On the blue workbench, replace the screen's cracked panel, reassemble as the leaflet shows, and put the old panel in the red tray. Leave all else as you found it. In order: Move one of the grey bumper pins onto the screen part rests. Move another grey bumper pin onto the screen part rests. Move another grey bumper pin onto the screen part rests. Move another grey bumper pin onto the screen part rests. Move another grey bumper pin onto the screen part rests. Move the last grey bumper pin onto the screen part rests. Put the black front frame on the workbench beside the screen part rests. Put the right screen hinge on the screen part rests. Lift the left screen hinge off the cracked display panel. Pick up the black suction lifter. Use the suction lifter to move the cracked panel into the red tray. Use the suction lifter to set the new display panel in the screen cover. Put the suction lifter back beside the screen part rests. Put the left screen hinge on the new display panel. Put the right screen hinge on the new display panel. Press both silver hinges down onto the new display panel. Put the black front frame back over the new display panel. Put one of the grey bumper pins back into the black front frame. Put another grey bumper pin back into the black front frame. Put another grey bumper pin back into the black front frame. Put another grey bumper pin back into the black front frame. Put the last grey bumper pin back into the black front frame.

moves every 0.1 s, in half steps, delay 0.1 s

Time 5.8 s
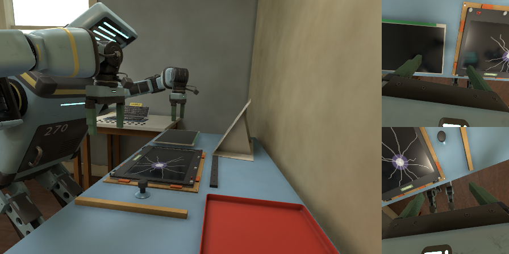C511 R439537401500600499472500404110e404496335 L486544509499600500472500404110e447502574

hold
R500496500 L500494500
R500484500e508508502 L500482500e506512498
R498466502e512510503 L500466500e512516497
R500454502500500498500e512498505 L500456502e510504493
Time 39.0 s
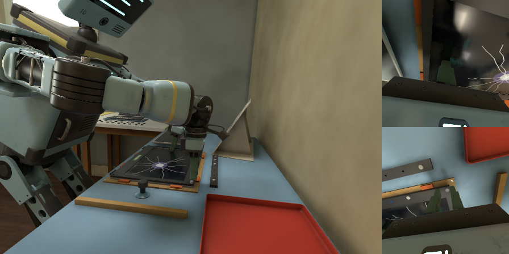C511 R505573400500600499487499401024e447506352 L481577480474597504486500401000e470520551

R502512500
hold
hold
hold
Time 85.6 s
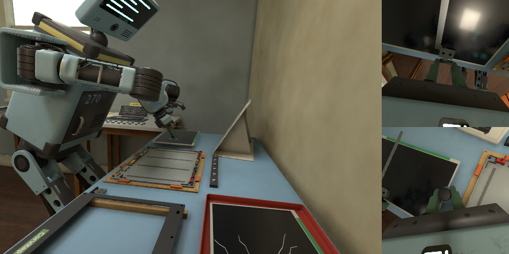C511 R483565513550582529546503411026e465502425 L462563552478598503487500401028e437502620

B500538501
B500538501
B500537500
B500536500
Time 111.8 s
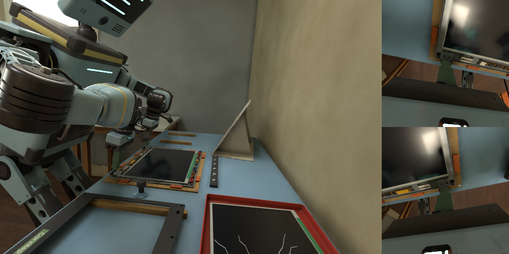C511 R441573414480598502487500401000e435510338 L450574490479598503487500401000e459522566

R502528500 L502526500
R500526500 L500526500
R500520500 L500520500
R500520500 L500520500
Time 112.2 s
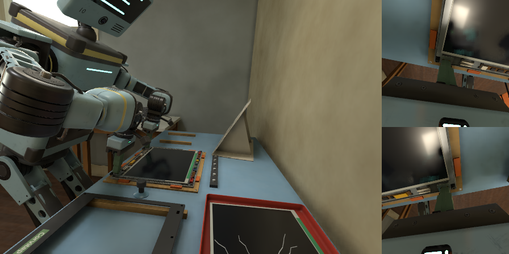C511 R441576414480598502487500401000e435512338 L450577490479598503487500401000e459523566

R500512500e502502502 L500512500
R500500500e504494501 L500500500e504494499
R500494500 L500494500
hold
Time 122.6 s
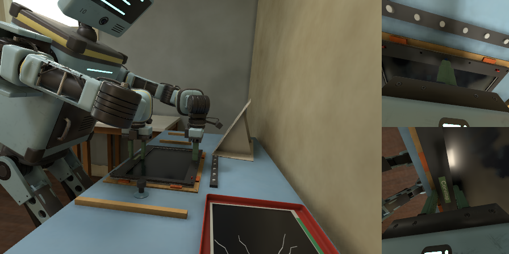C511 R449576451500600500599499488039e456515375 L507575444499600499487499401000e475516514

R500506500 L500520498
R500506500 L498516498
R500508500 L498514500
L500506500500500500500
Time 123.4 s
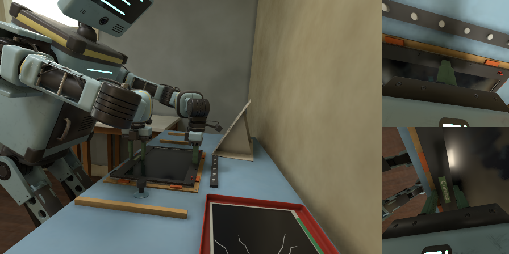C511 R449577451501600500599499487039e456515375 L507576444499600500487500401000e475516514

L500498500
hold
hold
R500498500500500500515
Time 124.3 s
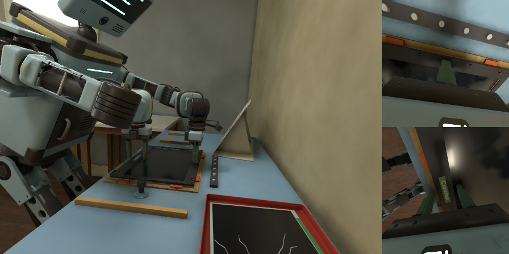C511 R449576451501600500599499487054e456515375 L507576444499600500487499401000e475516514

R509462494500502500470 L512462510500500500524
R524468487500514500500 L541468530
R538484479500526502500e497484476 L570486550
R553496472500534502500 L583496560
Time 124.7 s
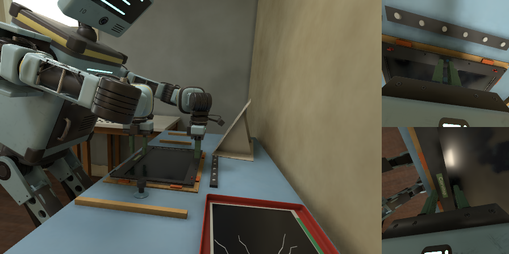C511 R453570449501600500598499481026e456511372 L513570448499600500487500401024e476513516

R559498469500536500500 L582500558
R560500466500538500500 L561518544
R562500466500538500500 L537534527
R560502466500536500500 L517542511e498510490
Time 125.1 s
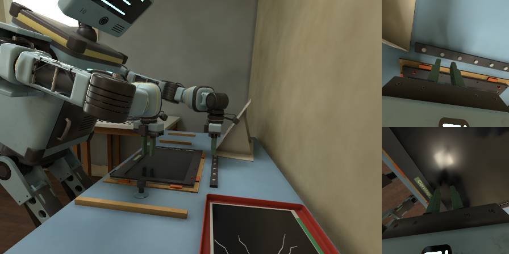C511 R464570443500600500591500458024e455510367 L527571458499600499487499401024e477511516

R562500466500538500500 L507540505
R562498466500538500500 L500524500
R562498466498538498500e497490488 L500508500
R561500468498536498500e498490492
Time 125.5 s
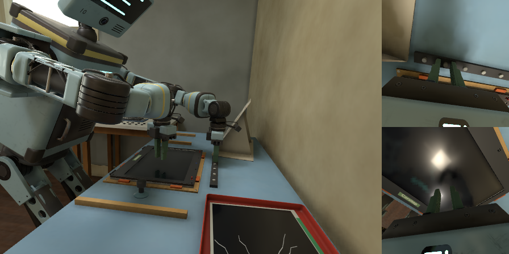C511 R477570435499600500576500435024e453510363 L529579460499600499487499401024e476514515

R561500468500536500500e499494494 L500500500
R560500466500536500500
R562500466500538500500
R562500466500538498500
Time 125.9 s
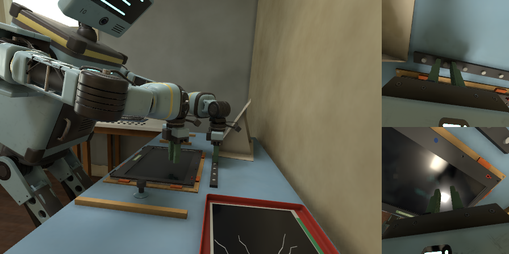C511 R490570428499600499555500417024e453509362 L529579460499600499487499401024e476514515

R562500466500538498500
R560500466500536500500
R561500468500536500500
R563500468500536498500
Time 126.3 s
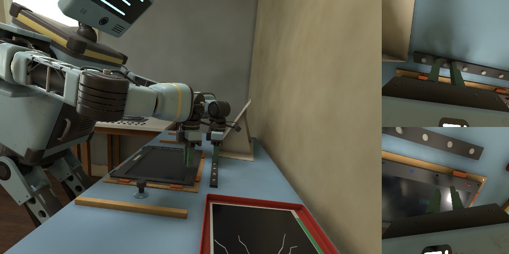C511 R504570420499600500527500404024e454509364 L529579460500600499487499401024e476514515

R562500466500538498500e511490520
R562498466500538500500
R559500469500536500500
R545514474500526498500
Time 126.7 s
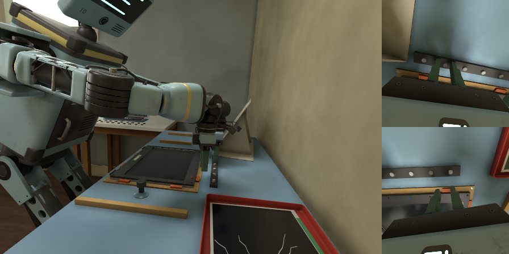C511 R516570414499600500502500400024e456508368 L530579460500600499487499401024e476513515

R531528483500518498500
R515538493
R503538497
R500524500
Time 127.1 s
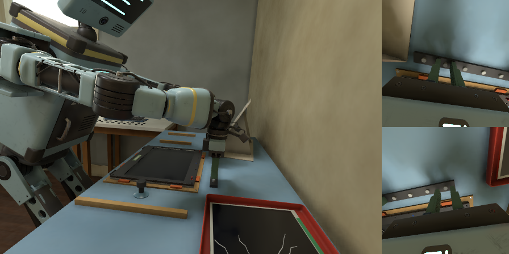C511 R523575410499600500488500401024e457510373 L529579460499600499487499401024e476514515

hold
hold
hold
R500500500500500500476 L500500500500500500476
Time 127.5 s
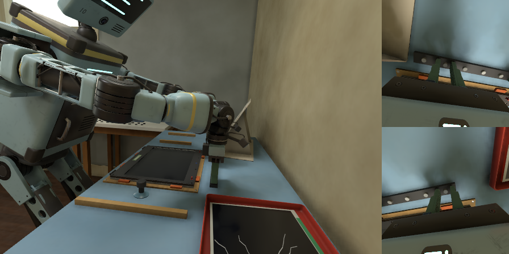C511 R523578410499600500488500401024e457511374 L529579460500600499487499401024e476513515

hold
hold
hold
hold
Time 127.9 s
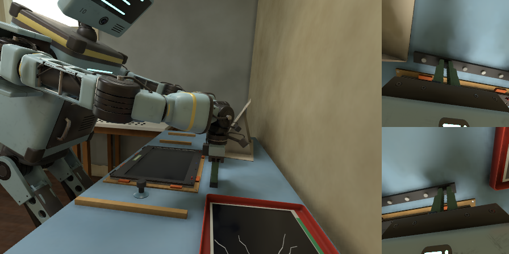C511 R523578410499600500488500401009e457511374 L529579460500600499487499401008e476513515

hold
R500498500 L500498500
R500490500 L500490500
R500484500 L500484500
R500480500 L500480500
R493474497 L496474501
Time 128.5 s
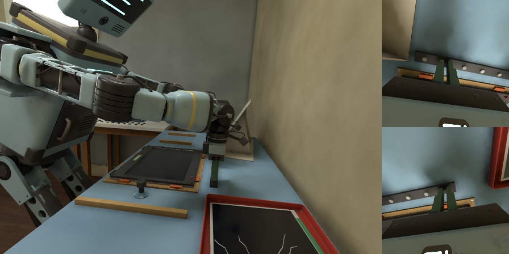C511 R523576410499600500488500401008e457510373 L529577460500600499487499401008e476512515

R484466491 L490464500
R460472478e483484442 L467468499
R430490462 L431488495
R418504455 L417506496
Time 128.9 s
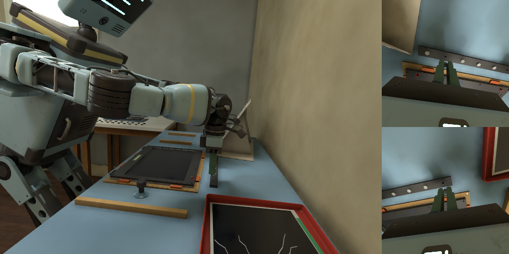C511 R517570407500600499488499401008e453508361 L525570460500600499487499401008e477512522

R430506462 L430508497e496512536
R456504475 L457506499
R479504490 L482504500
hold
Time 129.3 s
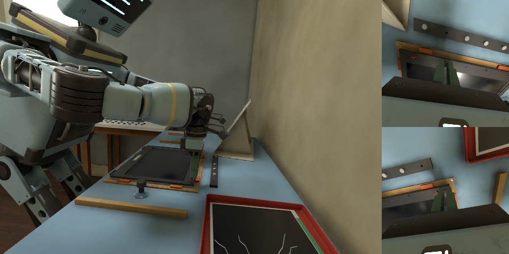C511 R505570400500600500488500401008e447509351 L512571459500600499487499401008e476514528

R500500500
hold
hold
hold
hold
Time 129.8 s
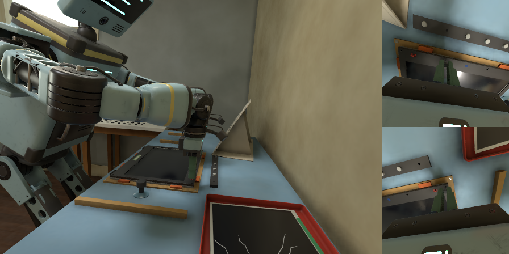C511 R504571400499600500488500401008e447509351 L512572459499600500487499401008e476514528

R502510498 L502510500
R503520495 L503518497
R502524498 L503522497
R500520500 L502520500
R500522502 L500522500
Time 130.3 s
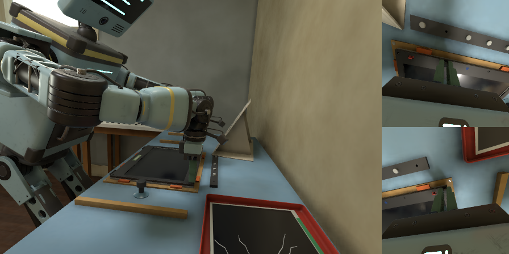C511 R505573399500600499488499401008e446510351 L512574459499600500487500401008e475515527

R500528502 L502524500
R500530500 L502522500
hold
R500524500 L502508500
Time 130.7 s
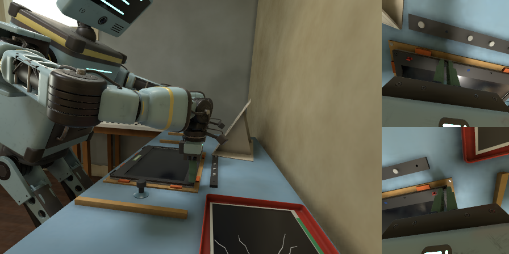C511 R505573399500600499488499401008e446510351 L512576459500600499487499401008e475516526

R500520500 L502504500
R500518500 L502502500
hold
hold
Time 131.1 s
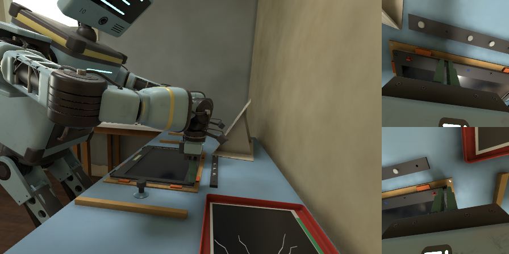C511 R505573399499600499488499401008e447510351 L512576459500600500487499401008e475516527

R500508500
R498500500
R498490500
R500482500
R502486500
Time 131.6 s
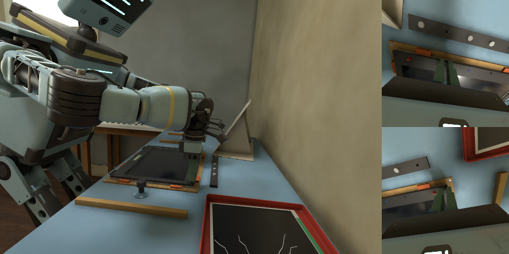C511 R505572399499600500488499401008e446510351 L512576459499600500487499401008e475516527

R500494500
hold
hold
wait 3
R500512502
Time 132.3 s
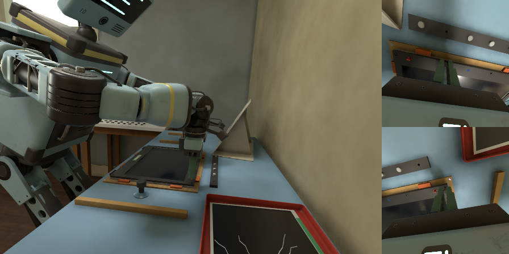C511 R505570399499600500488500401008e446509350 L512576459499600500487499401008e475516527

R500522502
R500526502
R502522500
R502522500e503502503
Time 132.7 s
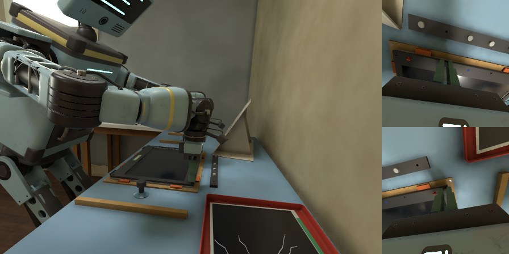C511 R505574399499600500488500401008e446511351 L512576459499600500487499401008e475516527

R502526500
hold
hold
R502512500
R502506500
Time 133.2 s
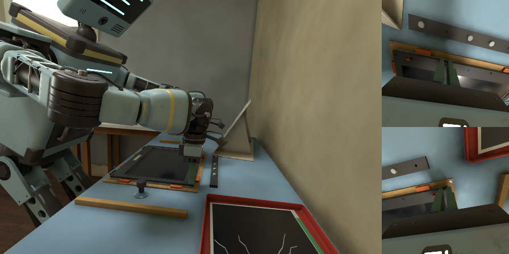C511 R505575399499600500488500401008e447511351 L512576459500600499487499401008e475516527

hold
hold
R502502500
hold
hold
hold
R500500500
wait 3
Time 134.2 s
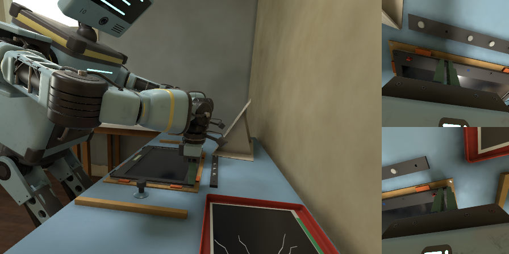C511 R505575399499600500488500401008e446511351 L512576459499600500487499401008e475516527

R502500500500500500516 L502502500500500500516
hold
hold
hold
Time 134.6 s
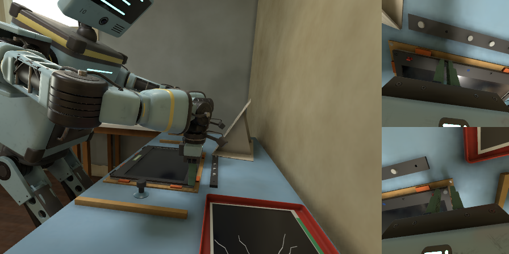C511 R505575399500600500488500401024e446511351 L512576459499600500487499401008e475516527

R500502500
hold
hold
hold
R500496502 L498496500
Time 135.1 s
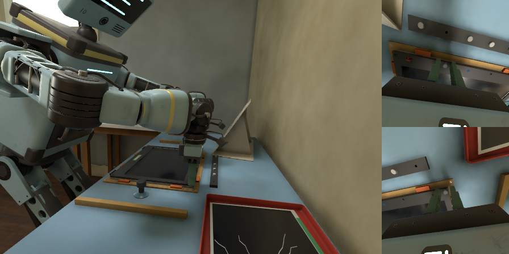C511 R505575399499600500488500401024e446511351 L512577459499600500487499401024e475516526

R505480505 L500480500
R514466515 L510464506
R538474541 L536466525
R560488567 L563480543
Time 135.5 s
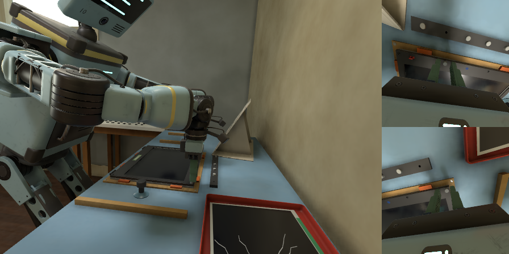C511 R507571402500600500488500401024e450509355 L514572460499600500487499401024e476513527

R571496581 L578492555
R569502579 L573504553
R555516562 L551520536
R538530541 L527536519
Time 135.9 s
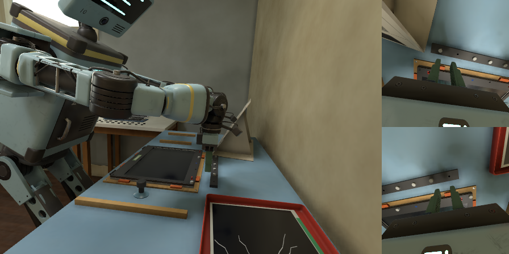C511 R520570416498600500488500401024e457509373 L528570470499600499487499401024e477511527

R519538520 L511542506502500498500
R506538507 L504536501
R500524500 L500522498
hold
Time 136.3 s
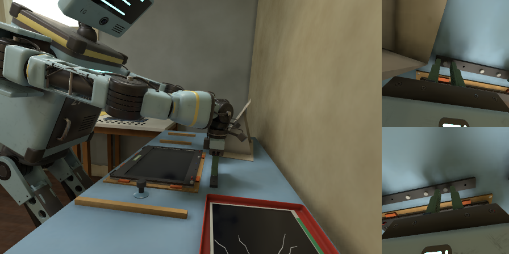C511 R524577422498600500488500401024e459512384 L531578472499600500487500401024e476514525

hold
R500500500500502500476 L498500500500500500476
hold
hold
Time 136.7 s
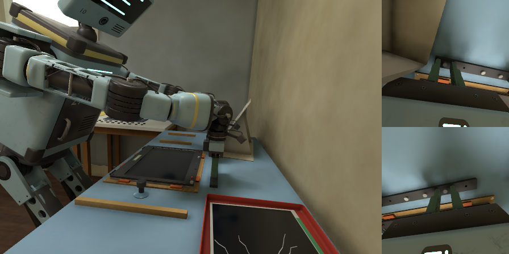C511 R524578422499600500487500401016e459512384 L531579472500600500487500401013e476515525

hold
L500498500
R500494500 L500492500
R500486500e503486497 L502486500
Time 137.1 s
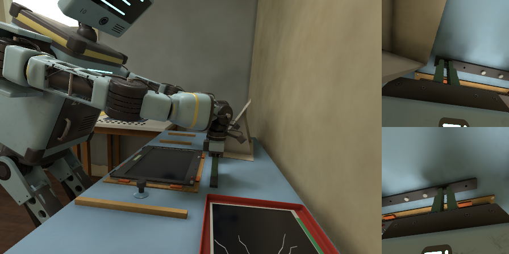C511 R524578422499600500487500401009e459512384 L531579472500600500487500401009e476515525

R502480500 L502482500
R500478500 L500478500
R490472502 L498474502
R477468507 L492470508e505482521
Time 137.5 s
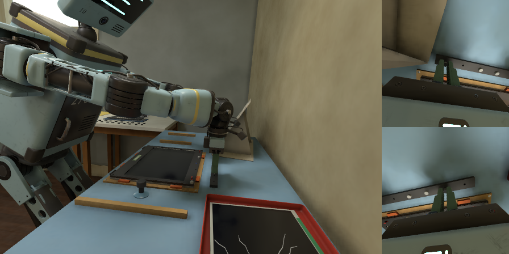C511 R524574422499600500487500401009e459509382 L531574472500600500487500401009e476513526

R448480516 L471478525
R426498525 L452488543
R429504524 L442500554
R449504517e493502477 L444506553
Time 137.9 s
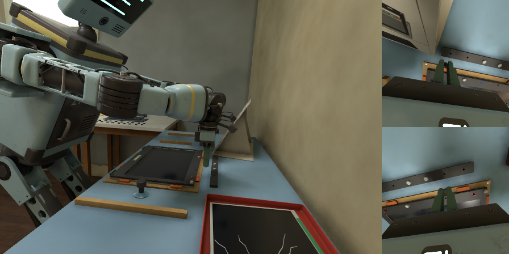C511 R515570425500600500487500401009e458509374 L526571477500600500487500401009e475512536

R475504508 L456510542
L469506527
L485504514
hold
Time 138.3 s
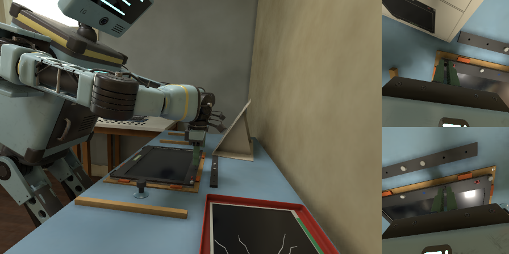C511 R508571427499600500487500401009e457510371 L516572486500600500487500401009e471513549

hold
hold
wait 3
R498510500 L500508502
R498520502 L500518502
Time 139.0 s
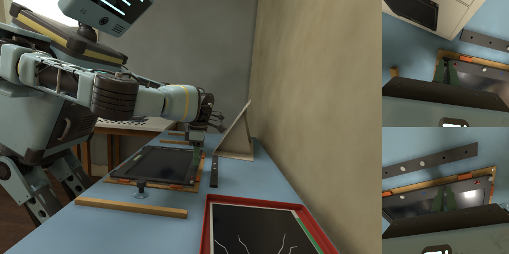C511 R508571427499600500487500401009e457510371 L516572486500600500487500401009e471514550

R500524502 L498522502
R502520500 L500520500
R500522500 L500520502
R500524500 L500524502
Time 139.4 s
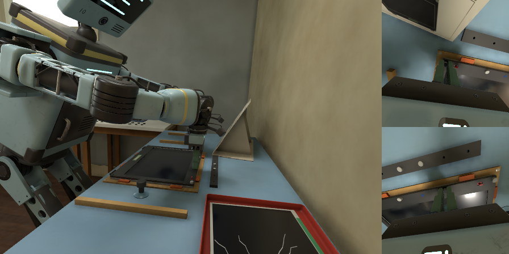C511 R508574427500600500487500401008e456512372 L515575487500600500487500401008e471515549

R500522500 L500522502
hold
R500510500 L500508500
R500504500 L500502500
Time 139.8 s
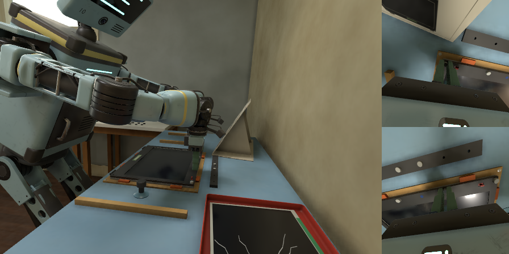C511 R508576427500600500487499401009e456512372 L515576487500600500487500401008e470516549

hold
hold
R500500500
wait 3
R500500500500500500516 L500502500500500500516
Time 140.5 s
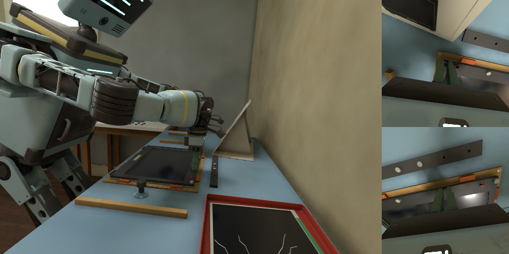C511 R508576427499600500487499401009e456512372 L515576487500600500487500401008e470516549

hold
hold
L500500500
R504494501 L500496500
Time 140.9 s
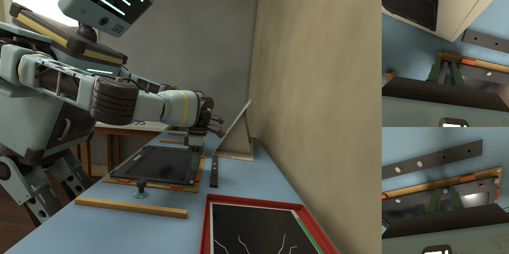C511 R508576427499600500487499401025e456512372 L516577487500600500487500401024e470516549

R509476502 L500484500
R523464509 L500472500
R554474521 L500470500
R576490530 L500474502
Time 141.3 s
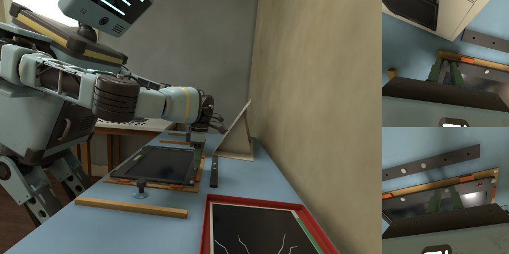C511 R510571428499600500487500401025e457510374 L515573487500600500487500401024e471515550

R574510529 L502484502
R558526522
R534538513
R513540505
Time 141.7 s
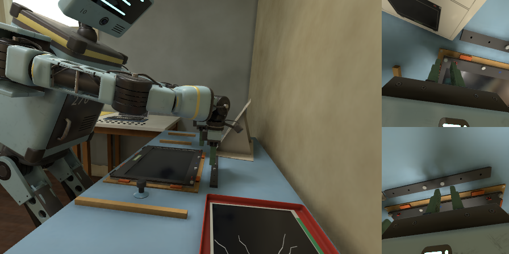C511 R525573434498600500487500401025e461509393 L516570487500600500487500401024e471513550

R502528500
hold
hold
hold
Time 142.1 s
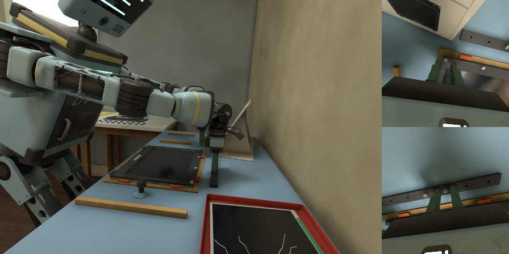C511 R526578434499600500487500401025e460511398 L516570487500600500487500401024e471513550

R500502500500498500476
hold
R500500500500500500500
hold
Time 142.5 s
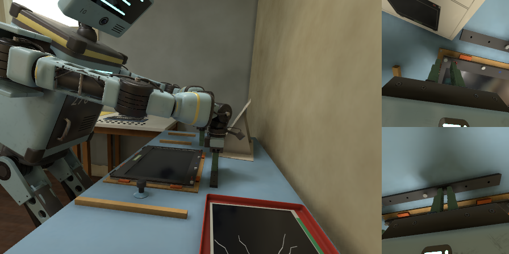C511 R526578434499600500488500401009e460511398 L516570487500600500487500401024e471513550

R500496500
R500492500
R500486500
R500480500
